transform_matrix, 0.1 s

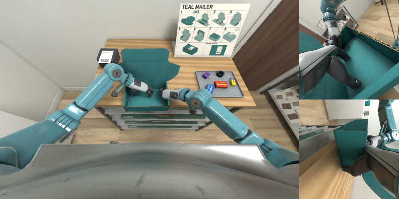R 458 -99 25, 73 3 -69, -1 100 3, 5, tips 15 41 123, 21 61 124, 4 61 128. L 435 45 16, 7 -1 -100, 1 100 -1, 81, tips 15 2 124, 21 -94 125, 4 -94 125. Base. Head 0 62. Camera 121 0 549, 47 0 -88, 0 -100 0
right matrix: -0.688 -0.012 0.726 0.458 0.013 0.999 0.030 -0.099 -0.726 0.030 -0.688 0.025; gripper: 0.005; thumb: 0.015 0.041 0.123; index: 0.021 0.061 0.124; middle: 0.004 0.061 0.128
left matrix: -0.997 0.008 0.074 0.435 0.007 1.000 -0.012 0.045 -0.074 -0.011 -0.997 0.016; gripper: 0.081; thumb: 0.015 0.002 0.124; index: 0.021 -0.094 0.125; middle: 0.004 -0.094 0.125
base: 0.000 0.000 0.000
head: -0.001 1.082

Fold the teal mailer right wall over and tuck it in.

right matrix: -0.650 -0.014 0.760 0.460 -0.007 1.000 0.013 -0.099 -0.760 0.003 -0.650 0.010; gripper: 0.000; thumb: 0.015 0.054 0.117; index: 0.021 0.058 0.123; middle: 0.004 0.051 0.123
left matrix: -0.998 0.008 0.068 0.434 0.008 1.000 0.002 0.047 -0.068 0.003 -0.998 0.004; gripper: 0.078; thumb: 0.015 -0.001 0.125
